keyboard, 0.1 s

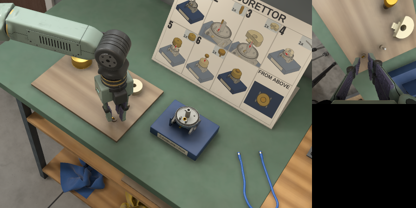R -51 966 686, 0 100 0, 90 0 44, 21. Base. Camera 1014, 5 80 60, 100 -6 0

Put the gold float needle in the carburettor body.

> d1 f4
